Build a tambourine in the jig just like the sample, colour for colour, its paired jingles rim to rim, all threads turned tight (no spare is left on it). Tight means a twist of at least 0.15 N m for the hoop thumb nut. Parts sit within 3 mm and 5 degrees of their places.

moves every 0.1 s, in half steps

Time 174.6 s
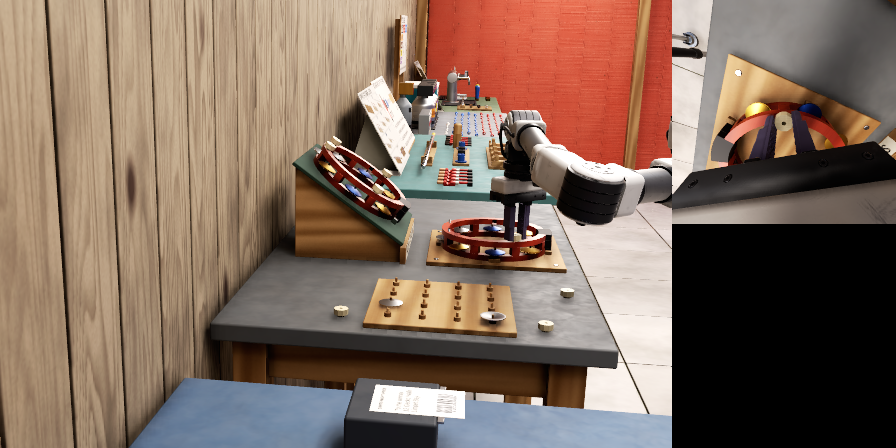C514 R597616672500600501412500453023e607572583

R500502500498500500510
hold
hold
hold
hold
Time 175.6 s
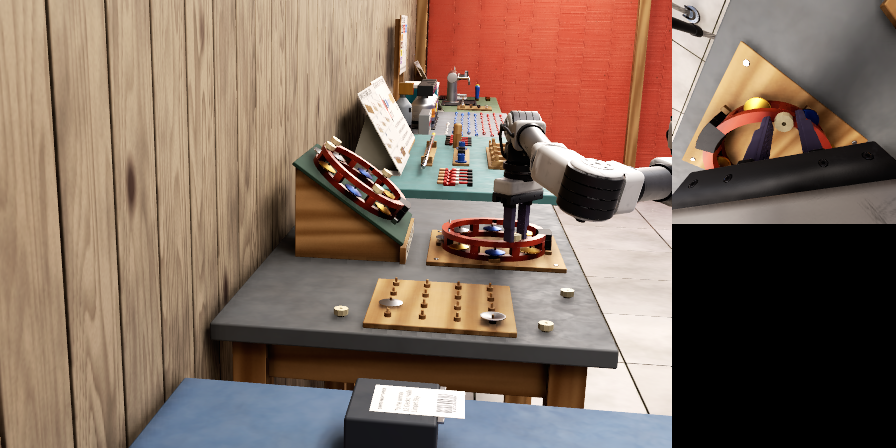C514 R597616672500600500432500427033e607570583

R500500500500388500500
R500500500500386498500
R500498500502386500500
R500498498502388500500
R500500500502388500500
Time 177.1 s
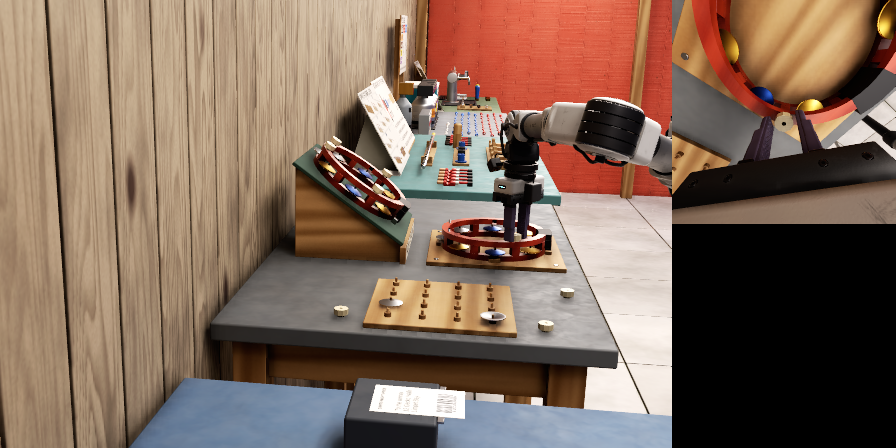C514 R597616671500600500575500566033e613545583

R500500500502388498500e498506500
R500500500500388500500e498502500
R500500500500388500500e496510500
R500500500500386500500e498504500
R500500500502386500500e502496502
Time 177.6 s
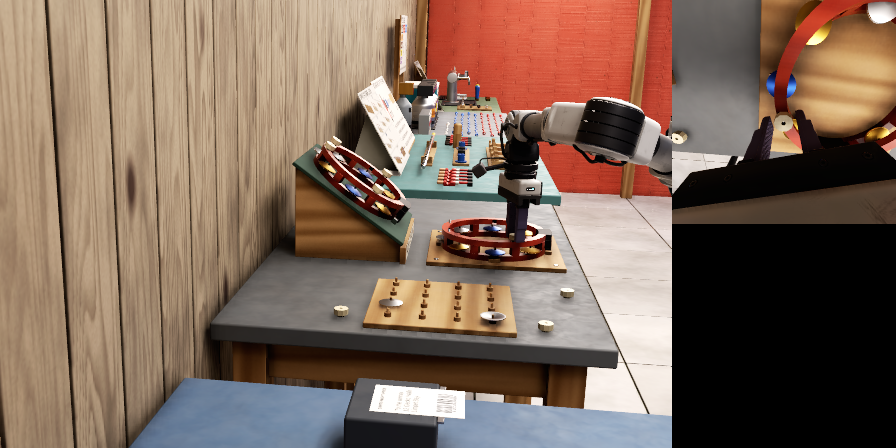C514 R597616672500600500481500598033e613546583

R500500500502388500500e500504500
R500500500500388498500
R500500500500396498500e504480506
R500498500500434500500
hold
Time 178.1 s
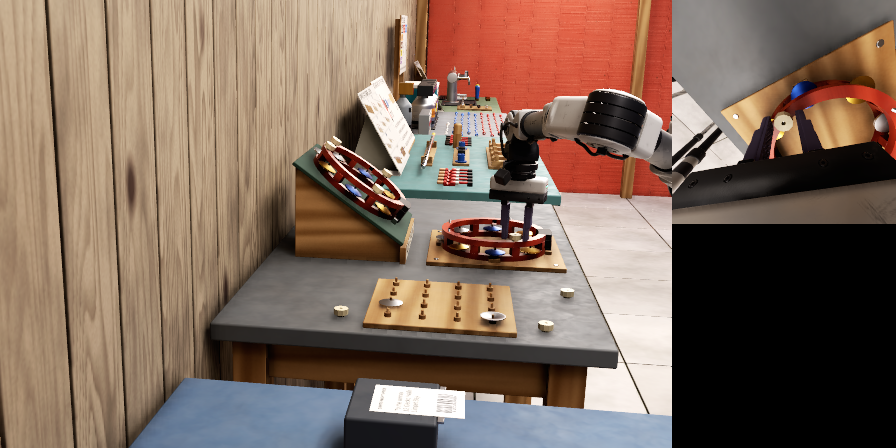C514 R597616672500600500408500538033e614543584

R500500500500496500500
R500502500500500500468
hold
R500500500
hold
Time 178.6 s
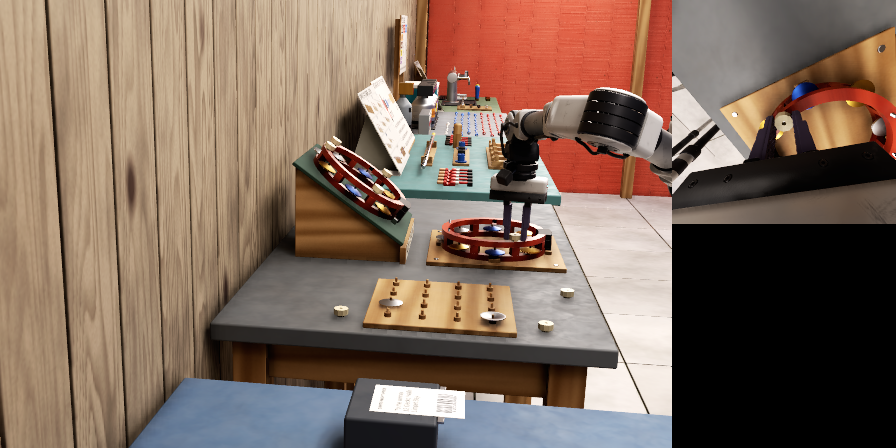C514 R597616671500600500406500534023e614543584

hold
hold
R500500500500508500500
R500500500500546500500
R500502500500588500500
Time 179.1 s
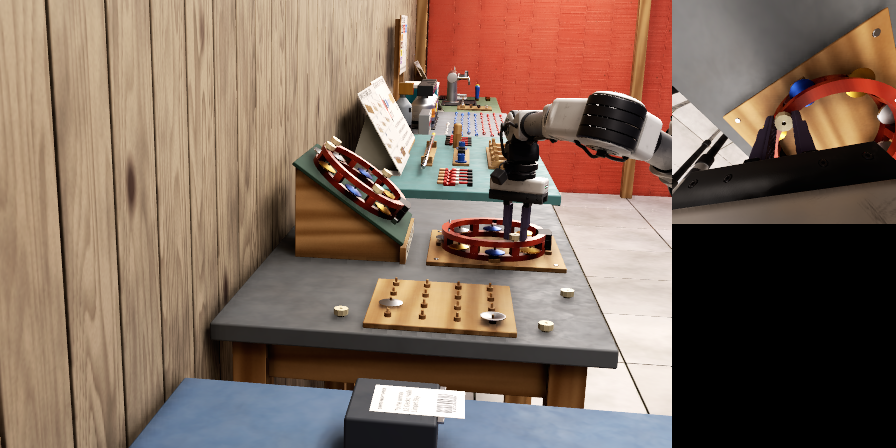C514 R597616671500600500412500547023e613544583

R500502500500608500500
R500502500500610502500
R500502500500612502500e490540497
R500502500500612502500
R500502500498612500500
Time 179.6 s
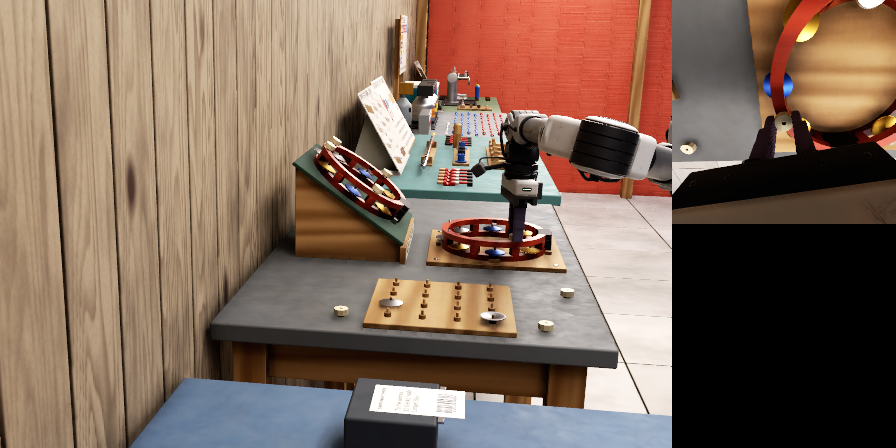C514 R597616671500600500504500600023e611553582

R500502500498612500500
R500502500500612502500
R500502500500612502500e494534498
R500502500498612502500
R500502500498612502500
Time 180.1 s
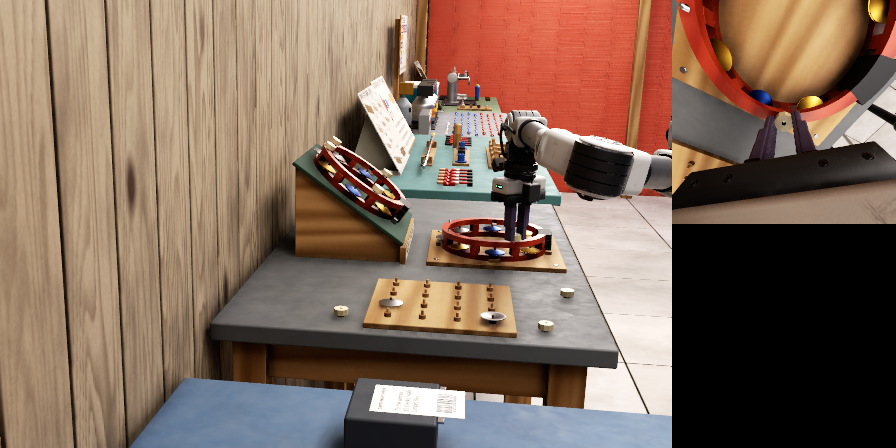C514 R597616671500600500588500547023e609561582

R500502500498612502500
R500502500498612500500e492528505
R500502500500612500500
R500502500500612502500
R500502500500612502500
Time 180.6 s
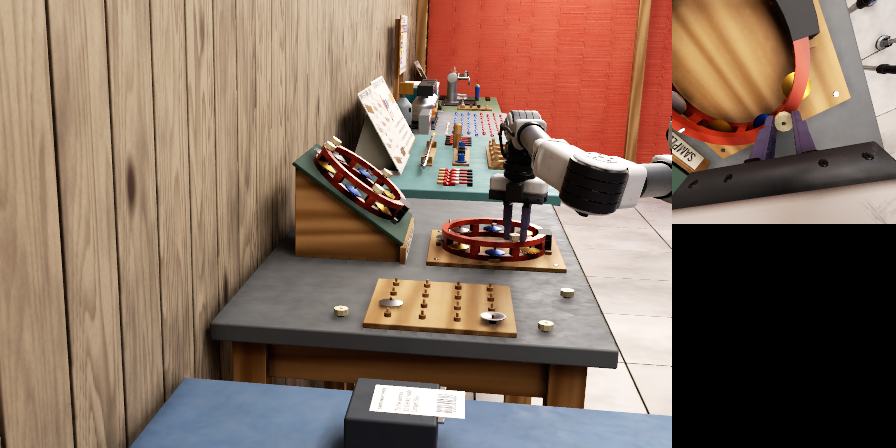C514 R597616671500600500586500448023e608568582

R500502500500606502500
R500502500500568500500
R500502500500528500500
hold
hold
R500502500500502502520
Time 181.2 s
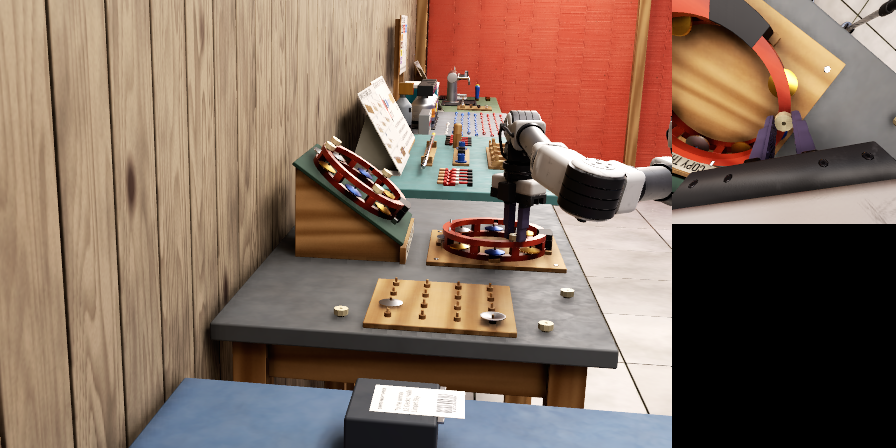C514 R597616672501600500559500419023e607571583

hold
hold
hold
hold
hold
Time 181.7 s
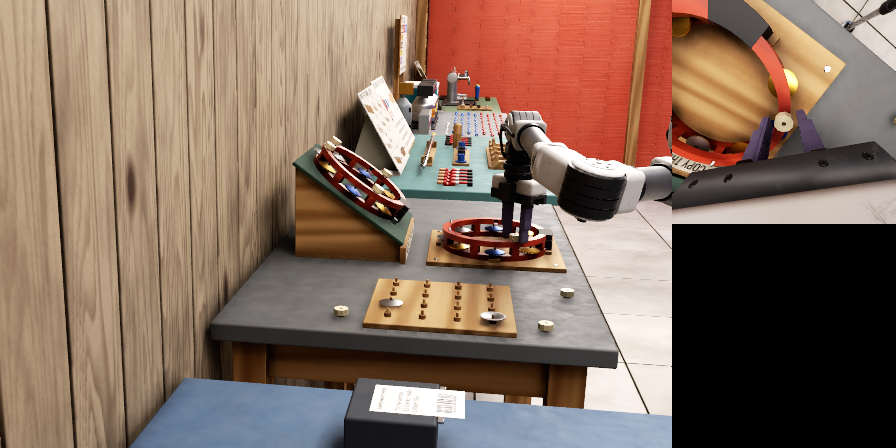C514 R597616672500600500558500419042e607571583

hold
hold
R500496498500498500500
R500480496500484500500e506472496
R499464488500470500500e515442491
R497462460500464500500e538452465
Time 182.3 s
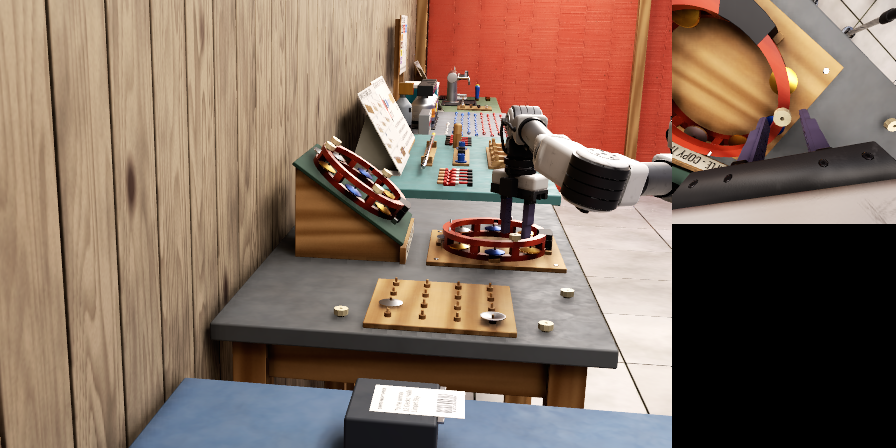C514 R597612670500600500567500426043e609565581

R497472432500462498500
R496486414500462498500
R493494408500464500500
R493500406500464500500
R493500406500462500500
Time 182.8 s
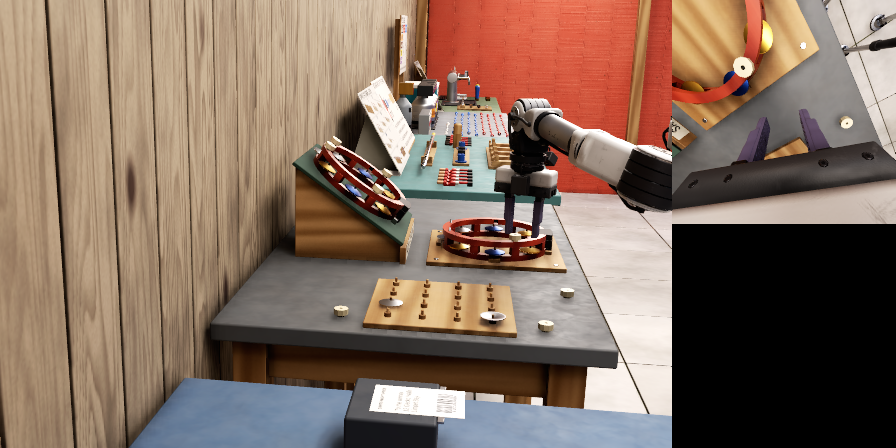C514 R596608651500600500587500450043e628563565

R493500406500462500500
R493500408498464500500
R493500408498464500500e590470467
R493500408500462500500e590468473
R495500406500462500500e581486480
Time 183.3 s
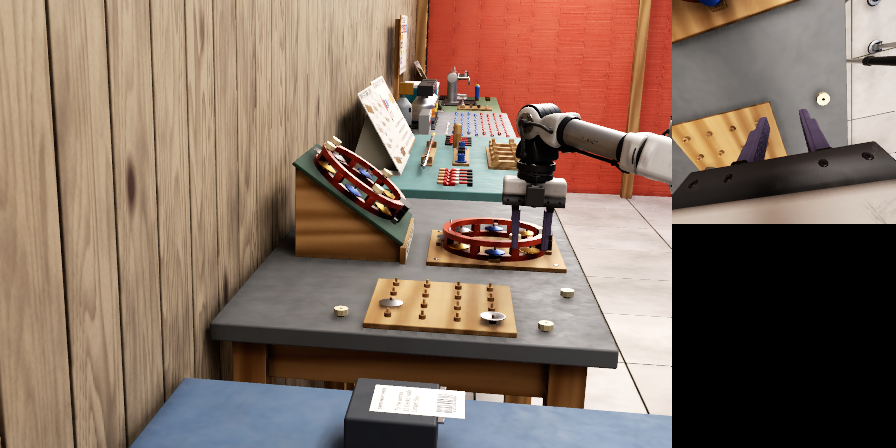C514 R594608626500600500599500483043e652561555

R495502406500464500500
R493500406498464500500
R493498408498464500500
R493500408500462500500
R493502408500462500500
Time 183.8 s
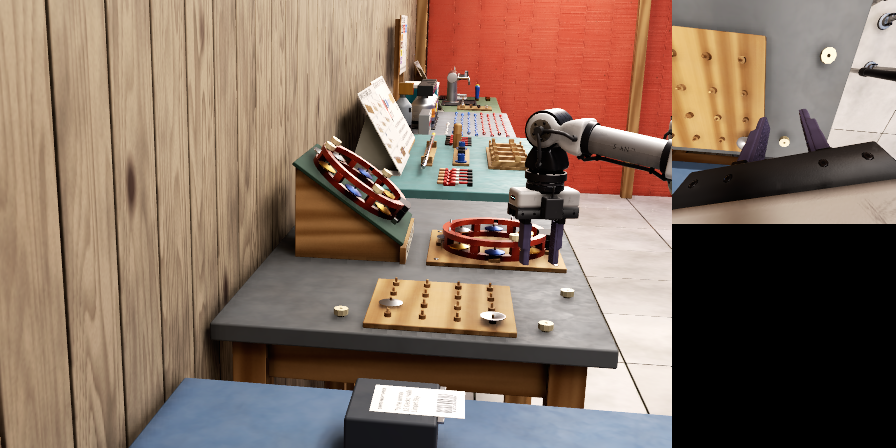C514 R593608598500600500598500521043e670562551

R493502406500464500500
R494506410500464500500
R495522424498462500500
R496540442498462500500
R498542466500464500500
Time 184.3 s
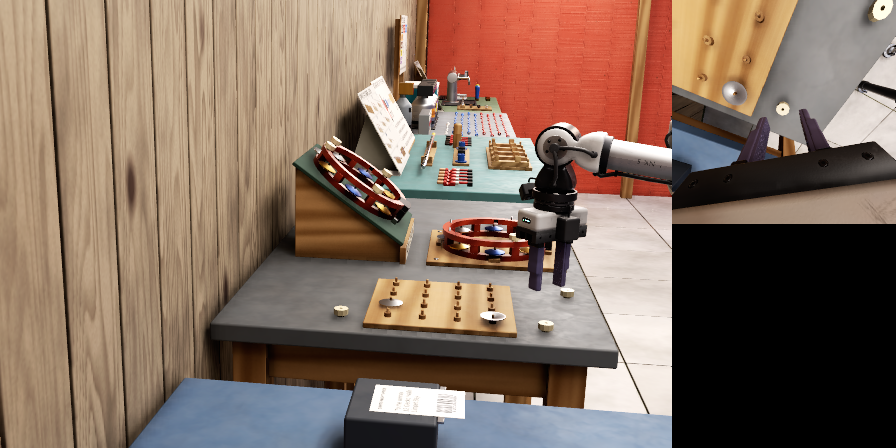C514 R592613577500600500584500554043e678564551

R499534486500466500500
R500520498500478500500
hold
hold
hold
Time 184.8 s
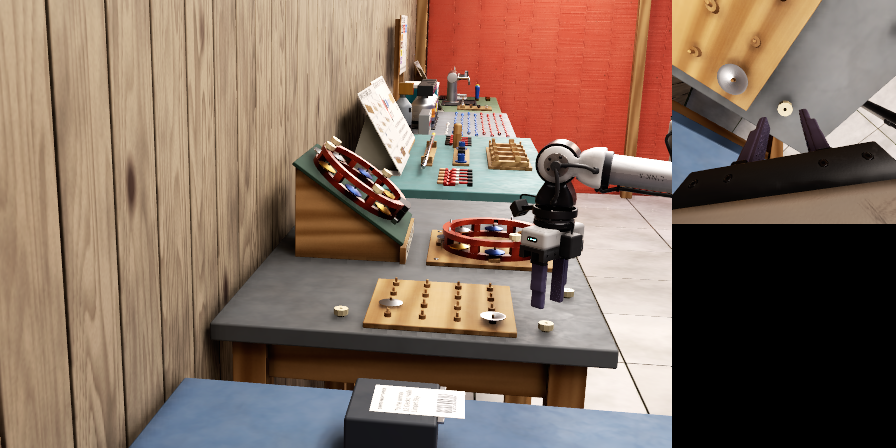C514 R592618575500600500574500567043e678566551

R500516500
R502532502
R502542502
R500540500
R500532500
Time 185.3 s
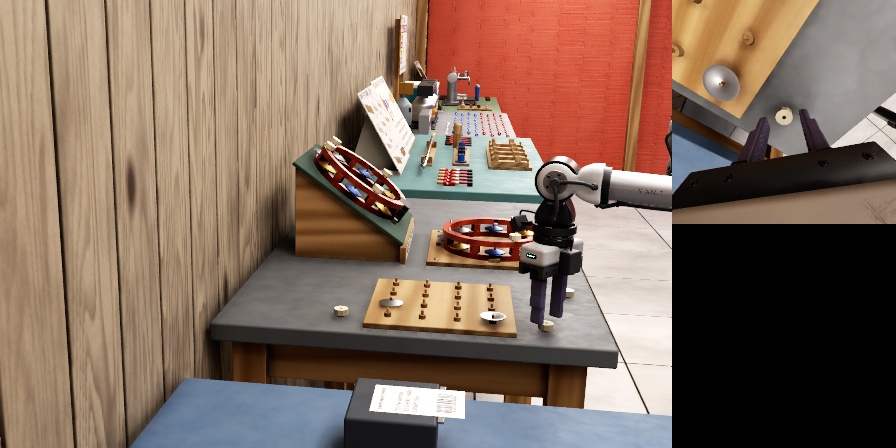C514 R592626575500600500575500567043e679569550

R500522500
hold
hold
R500500500500500500460
R500500500500500500460
R500500500500500500460
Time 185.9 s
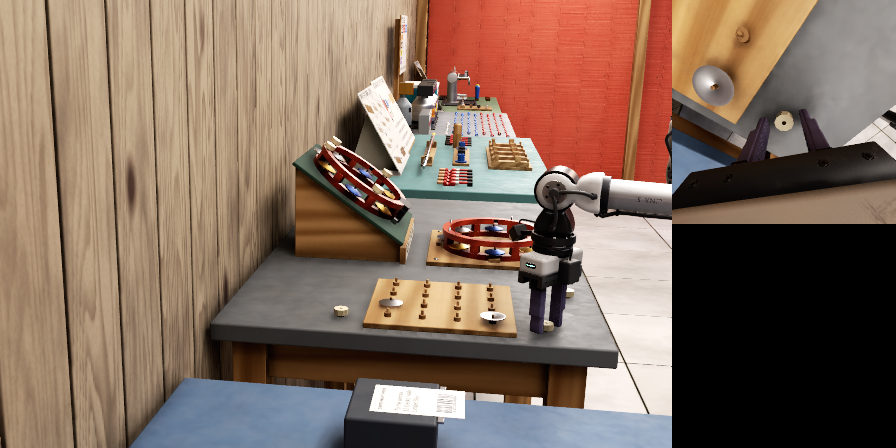C514 R592629575500600500575500567043e679571550

hold
R500500500500500500470
hold
hold
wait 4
R500484500500488500500
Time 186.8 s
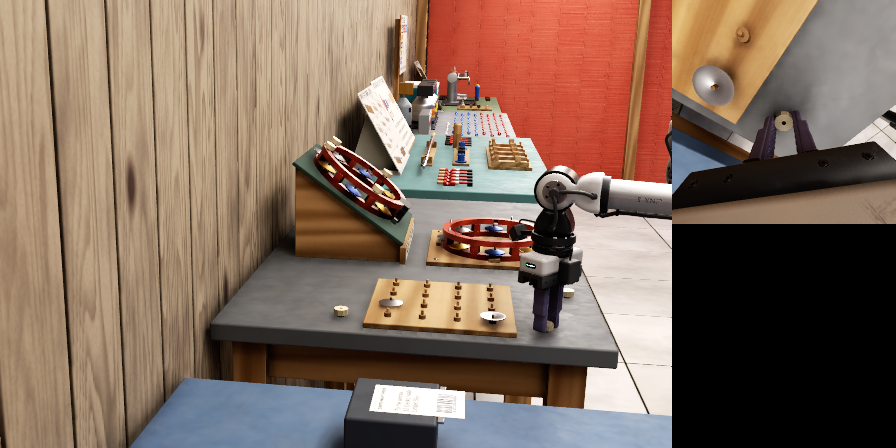C514 R592628575500600500574500567024e679571550

R500464500500476500500
R500440504500472500500
R503424508500472500500
R504416528500472500500
R506418550500472500500e486460505
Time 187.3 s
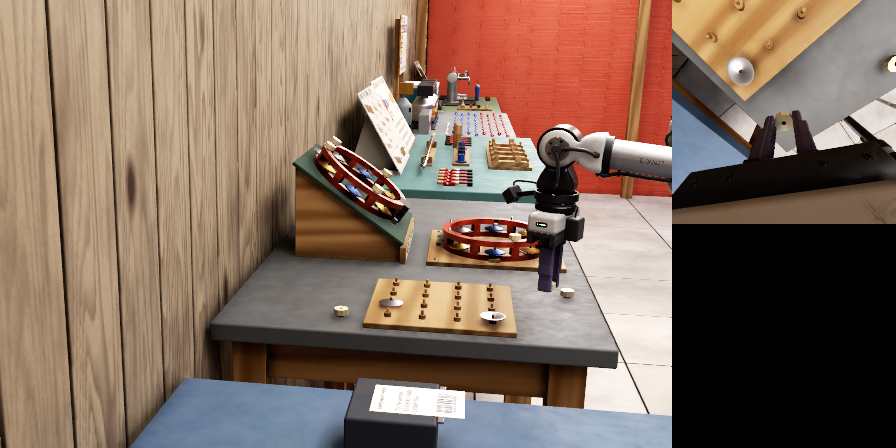C514 R592610579500600500554500584024e678561551

R505442576500472500500e476464506
R509468594502472500500
R510486606502472500500
R510496606502472498500
R510500606502472500500
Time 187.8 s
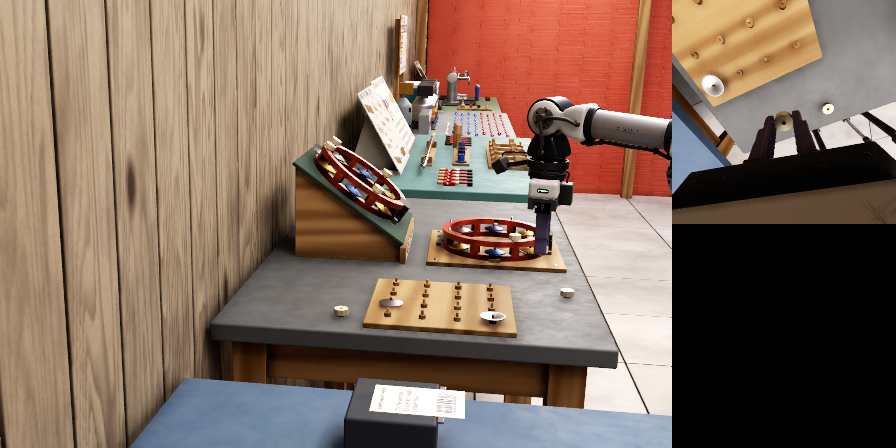C514 R594603605500600500530500595024e669552553

R510502606502472500500
R510500608502470500500
R508500608502470500500
R510500606500472500500e424468532
R510500606500472500500e410492533
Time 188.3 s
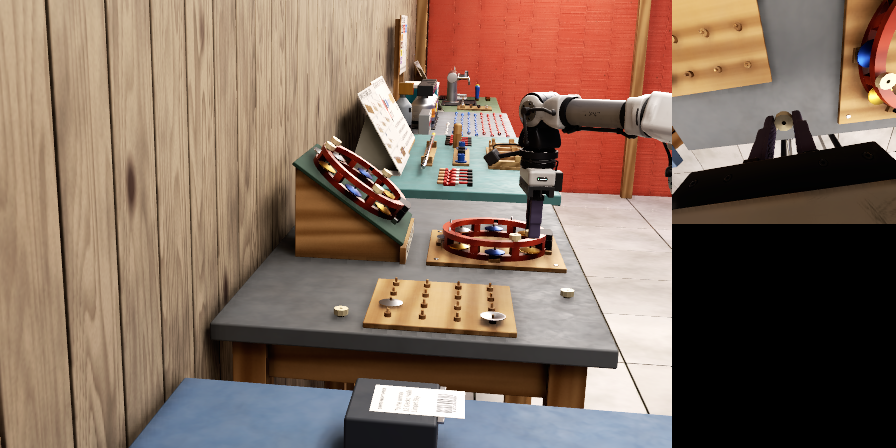C514 R597603634500600499504501600024e651542560

R510500606502472500500e404502537
R510502606502472500500e399512543
R510500606502470500500e402504555
R510500606502470500500e400508565
R510500606502470500500e407498575
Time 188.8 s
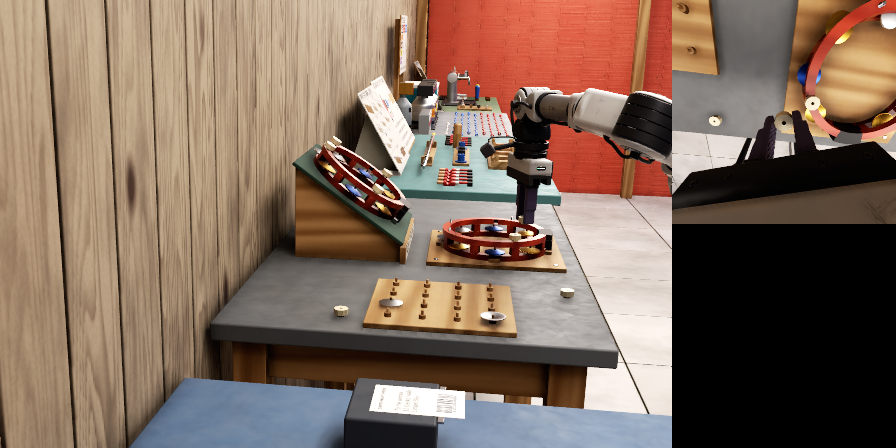C514 R599603663500600500477500597024e624543573

R510500606502472500500e412500583
R510498606502472500500e418502590
R510500608502472500500e427498596
R510500606500470500500e429510599
R510500606500470500500e437510605
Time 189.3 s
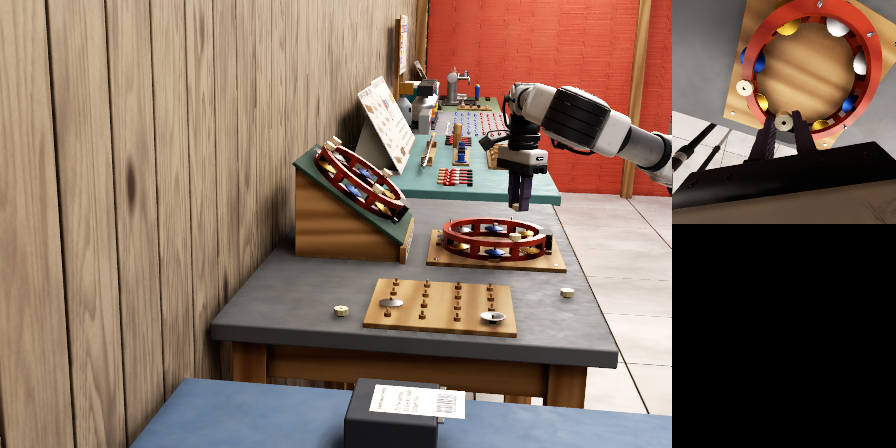C514 R602603691500600500452501588024e603544598

R510500606502472500500e455492605
R509500604502472500500e469482602
R509498594502472500500e479484594
R508498580502472500500e480504582
R504500558500472500500e480522560
